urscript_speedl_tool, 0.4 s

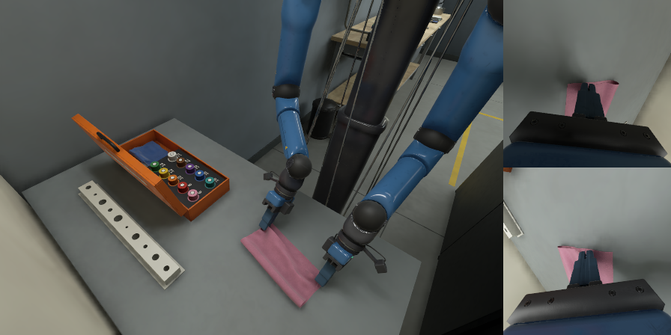R 70 676 445, -41 84 -36, 64 54 55, 2. L 221 676 274, -40 84 -36, -63 -54 -56, 1. Base. Camera 701, 3 69 73, 100 -4 0

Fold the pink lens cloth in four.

speedl(in_tool([0.001, 0.013, -0.007, 0.00, 0.00, 0.00]), a=5) # right
rq_move(255) # right
speedl(in_tool([-0.001, -0.004, 0.001, 0.00, 0.00, 0.00]), a=5) # left
rq_move(255) # left
set_base([0.000, 0.000, 0.000])
